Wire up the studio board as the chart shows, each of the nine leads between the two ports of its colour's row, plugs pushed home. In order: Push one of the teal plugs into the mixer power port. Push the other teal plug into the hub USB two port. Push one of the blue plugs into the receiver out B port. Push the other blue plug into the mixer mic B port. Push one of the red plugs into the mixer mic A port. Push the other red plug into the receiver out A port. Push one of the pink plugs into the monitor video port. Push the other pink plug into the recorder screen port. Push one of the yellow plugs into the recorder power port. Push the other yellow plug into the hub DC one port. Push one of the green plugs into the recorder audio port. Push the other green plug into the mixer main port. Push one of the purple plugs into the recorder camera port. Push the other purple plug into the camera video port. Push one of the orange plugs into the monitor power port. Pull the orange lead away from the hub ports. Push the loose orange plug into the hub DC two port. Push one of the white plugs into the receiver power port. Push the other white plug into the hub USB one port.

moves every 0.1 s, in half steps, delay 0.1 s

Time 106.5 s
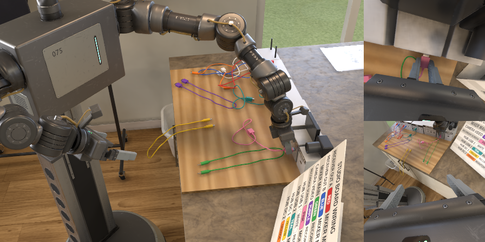C538 R449671441551566555574500432110e357598387 L582744510525597502508500400020e532647551

L512500502
L514500503
L518500502
L520500503
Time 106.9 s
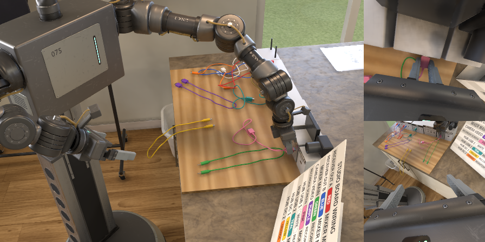C538 R449670441551566555574500432110e357598387 L583744510524597502508500400020e532647550

L523500502
L525500502
L525500502
L525500502
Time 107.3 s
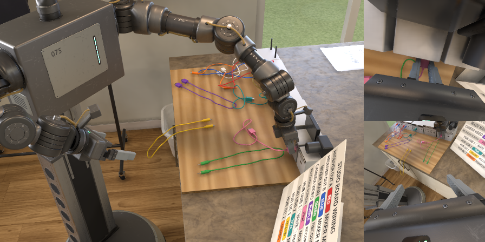C538 R449670441551566555574500432110e357598387 L584744511524597502508500400020e531648548

L504504499500500500500
L504502499499500496500
hold
hold
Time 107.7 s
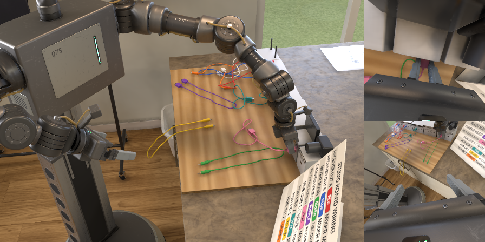C538 R449671442551566555574500432110e357598387 L584744511525597502508500400020e532647549

L506502502500500500500
hold
hold
L502500501499500496500
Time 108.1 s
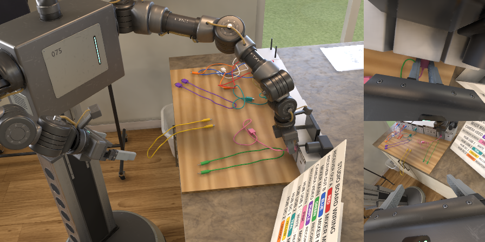C538 R449671441551566555574500432110e357598387 L584744511524597502508501400020e531648549

L498500499
L496500501
hold
L494498500
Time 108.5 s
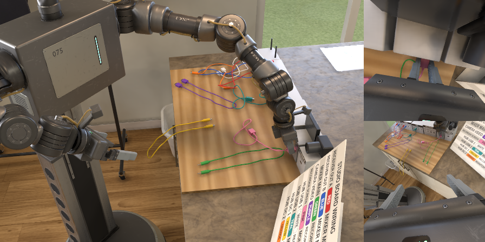C538 R450671441551566555574500432110e357598387 L584745511527596502508500400020e532647551

hold
hold
L497498501500500500500
hold
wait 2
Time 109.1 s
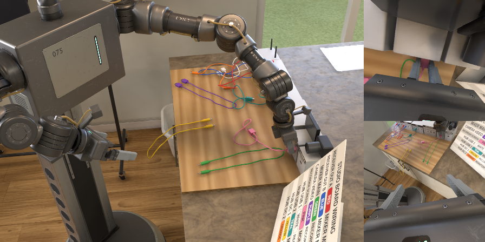C538 R449671441551566555574500432110e357598387 L584745511527596502508500400020e532647551

L500498500
hold
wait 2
L499500502500500500510
L499500502500500500508
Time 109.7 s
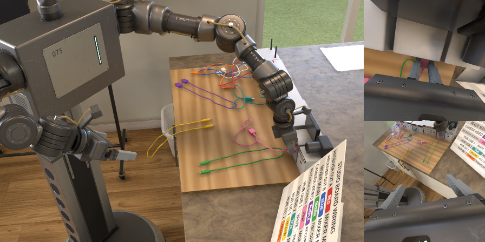C538 R449671441551566555574500432110e357598387 L584745511526596502508500400020e532647551

hold
hold
L498498499
L496492499
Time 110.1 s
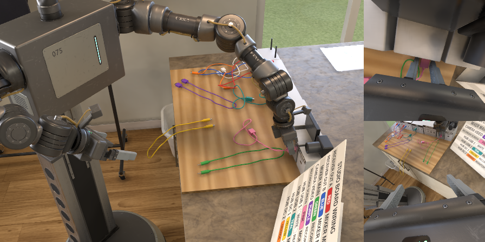C538 R449671441551566555574500432110e357598387 L584744511526596502508500400028e532647551

L494480498
L489464500
L481448500499500502508
L471450505499490502500
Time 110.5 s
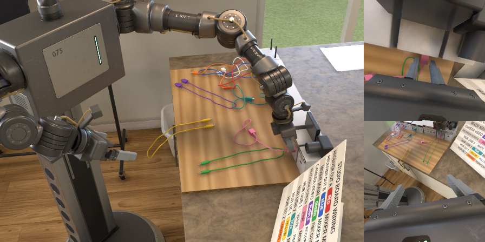C538 R449671441551566555574500432110e357598387 L582738510526596502507500400032e533642554

L464462513502478501500
L462482525502456501500
L463494540499434502500
L462500552499412502500
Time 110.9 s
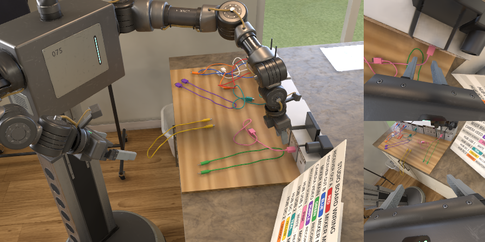C538 R449671441551566555574500432110e357598387 L574733515524597509536500407036e534639558

L462502561499400502500e501504509
L460502566499394502500e502482505
L460500566499392502500e503474510
L458500566499392502500e505476521
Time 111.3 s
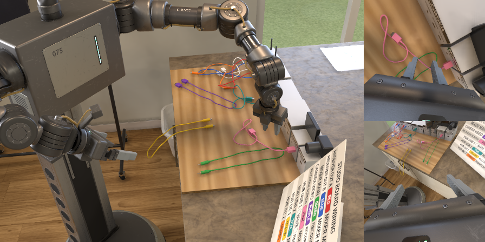C538 R449671441551566555574500432110e357598387 L566733528511597522589499455036e535637560

L458500564499394502500e505482534
L465504558499406502500e505492540
L470510549499420502500
L480516533499444502500
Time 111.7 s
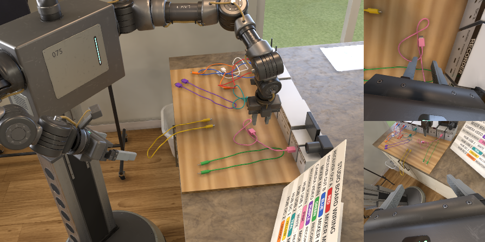C538 R449671441551566555574500432110e357598387 L559734540495597523598500521036e536635569

L486518521500466500500
L493514508500486500500
L497510501
hold
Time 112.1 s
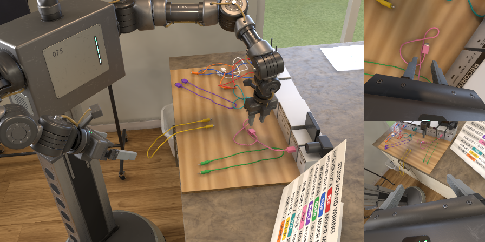C538 R449671441551566555574500432110e357598387 L557737542491597522593500536036e536638572

L500502500
hold
hold
hold
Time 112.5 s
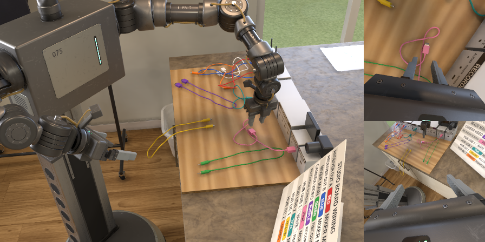C538 R449671441551566555574500432110e357598387 L557737542491597522593500535036e536638571

L494506511493500489494
L488514521486500478500
L486526529481502474500
L489536526483502477500
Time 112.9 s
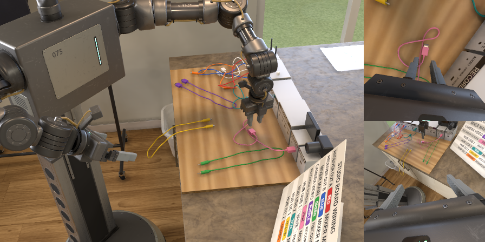C538 R449671441551566555574500432110e357598387 L555740546503599515593492535030e535639584

L496546518489500483500
L501552509494500492500
L504548501e498522499
L504540501e499516491
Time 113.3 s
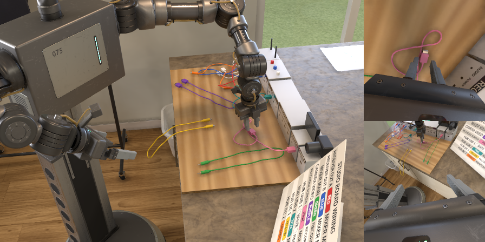C538 R449671441551566555574500432110e357598387 L555750548511599509593487536030e534644589

L504524501
L503512503
L505504504
L511500504498500499500
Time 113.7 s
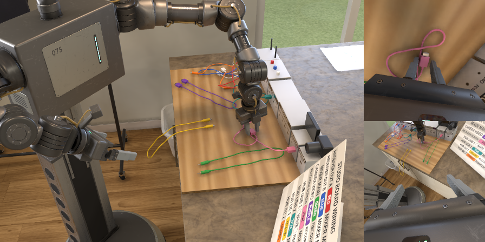C538 R449671442551566555574500432110e358598387 L556753549511599509593487535030e534646587

L517500506
L519500507
L516500508
L514502507502500501500
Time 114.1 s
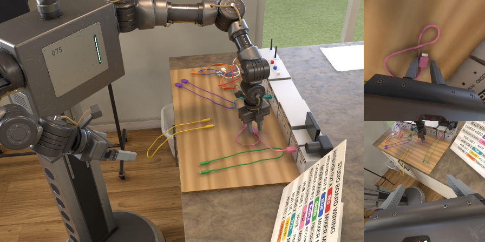C538 R449671441551566555574500432110e358598387 L559753550511599508592487536030e534646588

L509502505513498505500
L505502504523498508497
L502502501519498507500
L502502501510498501500
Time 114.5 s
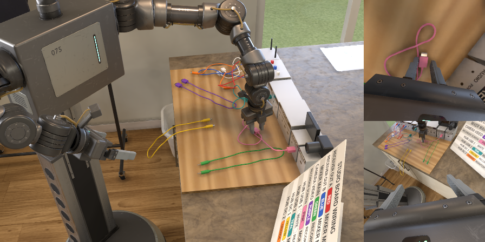C538 R449671441551566555574500432110e357598387 L560753550506598519593487535029e535647580

hold
L503504503501500498494
hold
L502502501500500500494
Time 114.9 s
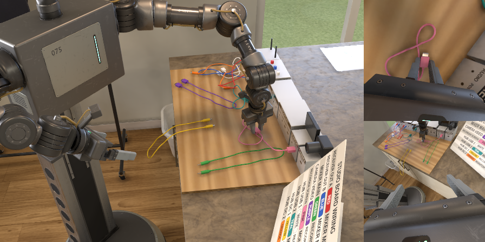C538 R449671442551566555574500432110e358598387 L560753550507598520593487535023e535647579

hold
hold
hold
L502502501500500500494
hold
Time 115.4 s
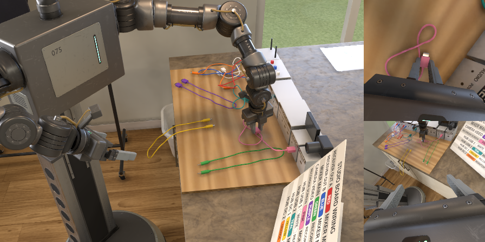C538 R449671441551566555574500432110e358598387 L560753551506598520593487535021e535647579

hold
L502490501501500498500
L502474501501502498500
L503446499500510500500
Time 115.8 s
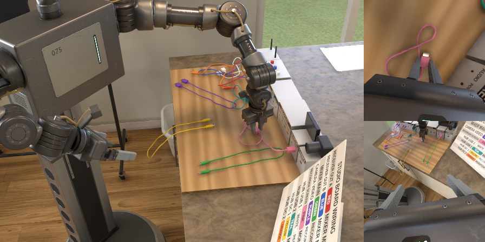C538 R449671441551566555574500432110e358598387 L560752551507598520593486535021e535646579

L503424497501522503500
Re499500502 L507418492500544506500e502440513
L513430488503568510500
L518454485505592510500
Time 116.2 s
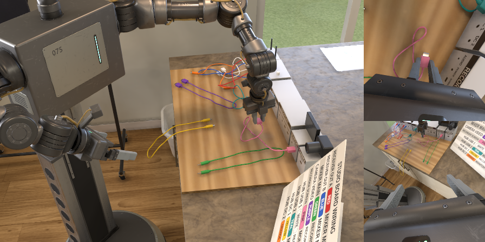C538 R449671442551566555574500432110e357598387 L562737550509598519599489513021e536635583

L521478484507606511500
L523494483509612510500e500494494
L524498481513612507500e500502500
L523500483513612505500e500508500
